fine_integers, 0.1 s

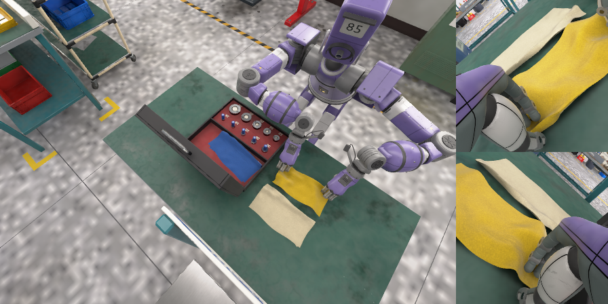R 511 94 15, 2 0 -100, 98 21 2, 22, tips 15 28 124, 21 64 125, 4 64 124, -12 61 122. L 493 288 16, 2 0 -100, -99 16 -2, 16, tips 15 -32 125, 21 -63 126, 4 -62 125, -12 -61 122. Base. Camera 971 152 919, -34 -30 -89, -65 76 -1
51136,9430,1539,19688,24329,242,2151,1545,2761,12412,2074,6380,12491,444,6443,12428,-1242,6111,12195,49301,28803,1614,-20292,23788,-163,1560,1520,-3196,12473,2082,-6262,12577,428,-6249,12506,-1237,-6053,12212,0,0,0

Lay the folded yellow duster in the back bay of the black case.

51528,9552,1439,19693,24340,230,1568,1545,3161,12412,2074,6080,12491,443,6227,12537,-1242,5511,12195,49566,28737,1413,-20311,23812,-94,631,1521,-3696,12373,2082,-5662,12477,428,-5749,12506,-1237,-5453,12112,-4,20,2
